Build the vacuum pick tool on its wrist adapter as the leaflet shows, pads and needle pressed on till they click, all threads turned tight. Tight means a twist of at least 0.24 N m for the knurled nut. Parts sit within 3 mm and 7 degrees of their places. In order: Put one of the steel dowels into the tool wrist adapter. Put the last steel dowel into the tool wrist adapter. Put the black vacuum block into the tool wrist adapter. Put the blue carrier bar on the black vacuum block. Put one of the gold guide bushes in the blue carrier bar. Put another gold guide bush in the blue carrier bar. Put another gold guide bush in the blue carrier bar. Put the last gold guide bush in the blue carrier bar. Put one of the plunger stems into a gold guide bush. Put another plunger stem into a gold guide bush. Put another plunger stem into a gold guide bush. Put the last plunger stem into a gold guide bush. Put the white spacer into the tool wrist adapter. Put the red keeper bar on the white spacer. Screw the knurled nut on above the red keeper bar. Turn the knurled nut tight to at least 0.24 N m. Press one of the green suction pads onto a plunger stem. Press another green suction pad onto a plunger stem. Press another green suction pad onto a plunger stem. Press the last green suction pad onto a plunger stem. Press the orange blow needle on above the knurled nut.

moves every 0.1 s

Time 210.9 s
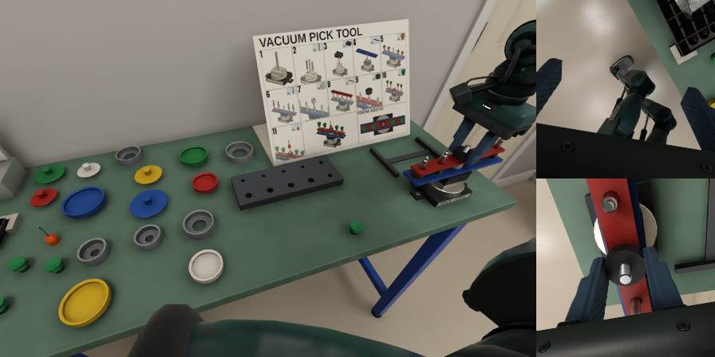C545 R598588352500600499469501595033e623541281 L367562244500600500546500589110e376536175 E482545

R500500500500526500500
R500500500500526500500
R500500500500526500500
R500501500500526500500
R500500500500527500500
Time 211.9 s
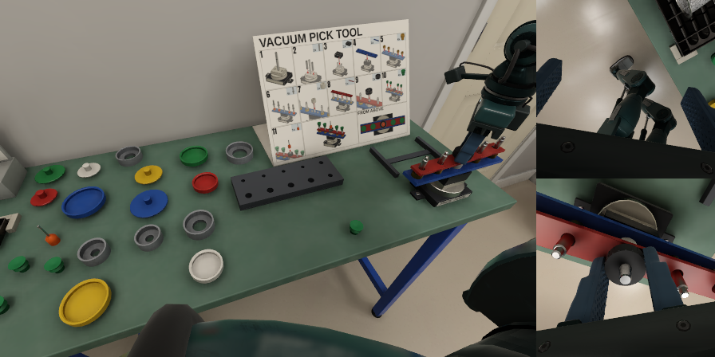C545 R598588352500600499560500580033e623541282 L367562244500600500546500589110e376536175 E482545

R500500501500526500500
R500501501500525500500
R500500501500516500500
hold
hold
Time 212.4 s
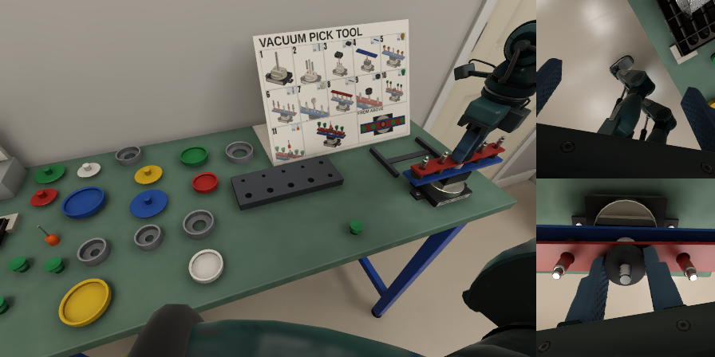C545 R598588352500600499583500555033e622541282 L367562244500600500546500589110e376536175 E482545

R500500500500500500500
hold
hold
hold
R500500501500493500510
R500500501500485500508
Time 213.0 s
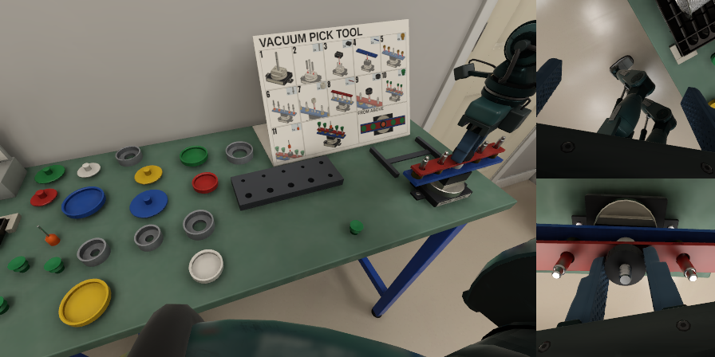C545 R598588352500600499581500558033e623541281 L367562244500600500546500589110e376536175 E482545

R500500501500472500500
R500501500500459500500
R500500500500453500500
R500500500500452500500
R500500500500452500500
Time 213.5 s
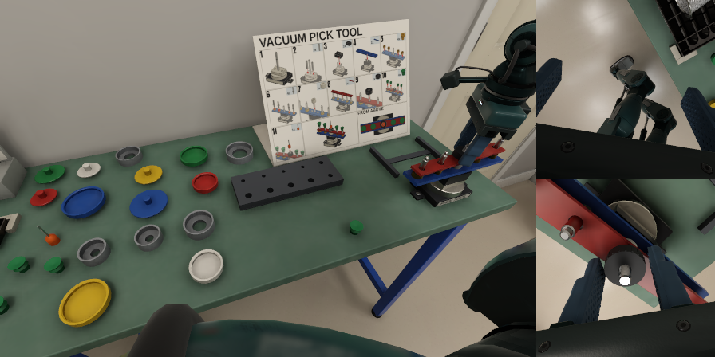C545 R598588352500600499530501595041e622541281 L367562244500600500546500589110e376536175 E482545

R500500500500453500500
R500500500500453500500
R500500500500452500500
R500500500500452500500
R500500500500456500500
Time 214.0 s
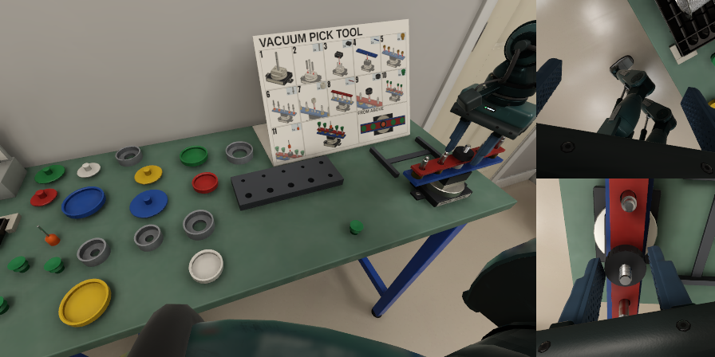C545 R598588352500600499436501577041e623541281 L367562244500600500546500589110e376536175 E482545

R500500500500473500500
R500500500500490500500
hold
hold
R500500500500507500460
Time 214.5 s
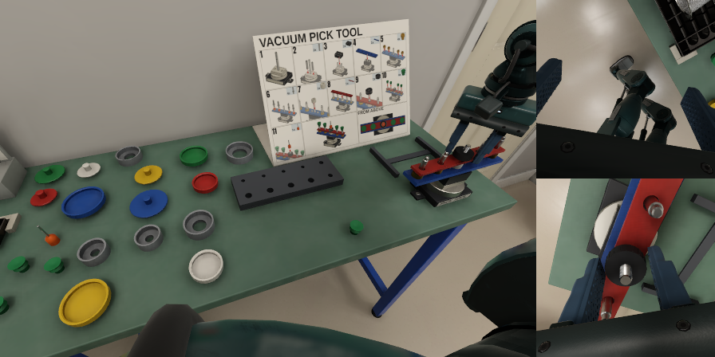C545 R598588352500600499419501559041e623541281 L367562244500600500546500589110e376536175 E482545

R500500500500513500500
R500500500500519500500
R500500500500524500500
R500500500500526500500
R500500500500526500500
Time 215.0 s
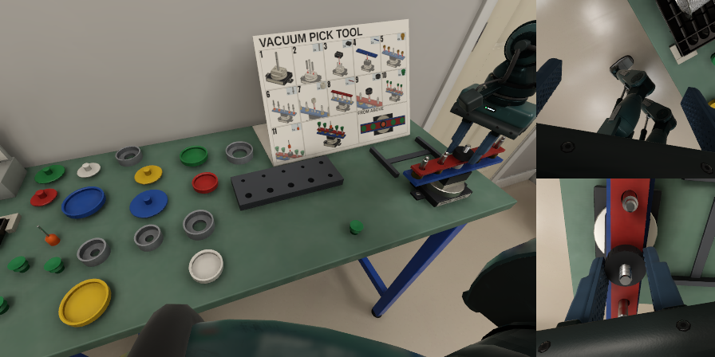C545 R598588352500600499446501584033e623541281 L367562244500600500546500589110e376536175 E482545

R500500500500527500500
R500500500500527500500
R500500500500526500500
R500500500500526500500
R500500500500527500500
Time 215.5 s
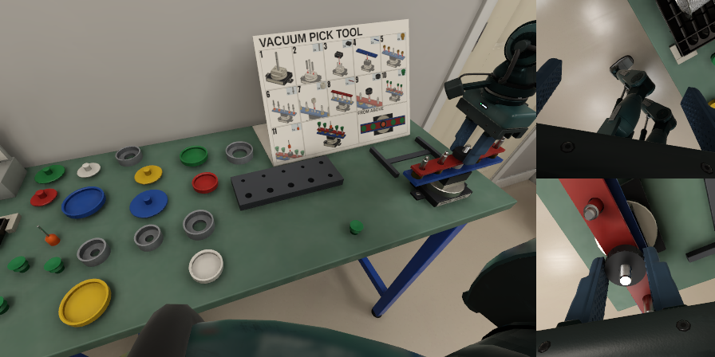C545 R598588352500600499494501600033e623541281 L367562244500600500546500589110e376536175 E482545

R500500500500527500500
R500500500500526500500
R500500500500525500500
R500500500500519500500
R500500500500492500500
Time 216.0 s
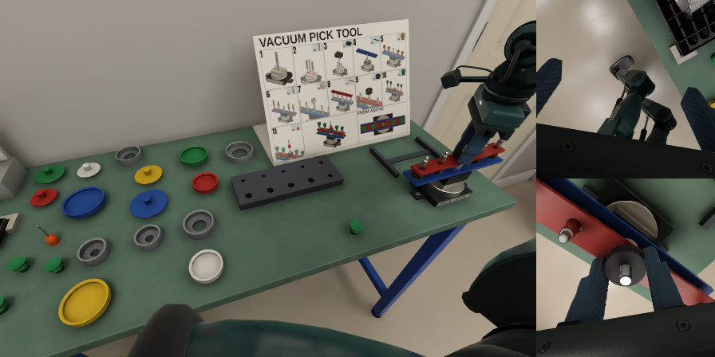C545 R598588352500600499538501593033e623541281 L367562244500600500546500589110e376536175 E482545

hold
hold
hold
hold
R500500500500512500500
R500500500500524500500
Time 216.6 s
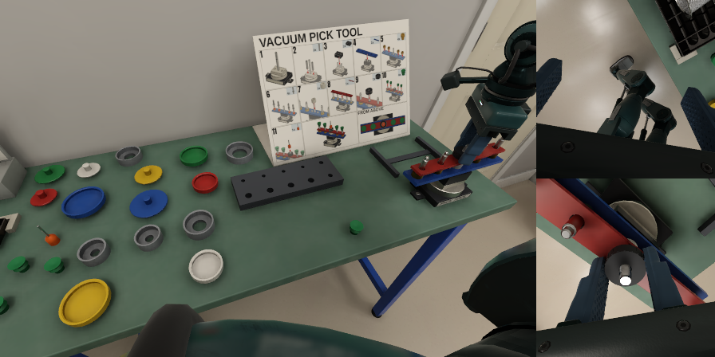C545 R598588352500600499532501595033e623541281 L367562244500600500546500589110e376536175 E482545

R500500500500530500500
R500500500500529500500
R500500500500518500500
R500500500500507500500
hold
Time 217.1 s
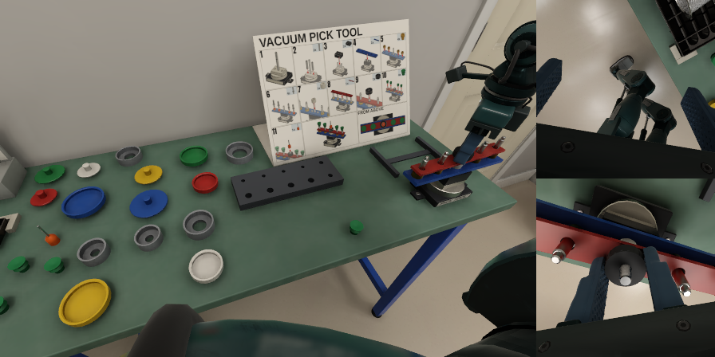C545 R598588352500600499565500576033e623541281 L367562244500600500546500589110e376536175 E482545

hold
R500500500500495500510
R500500500500487500508
R500500500500475500500
R500500500500464500500
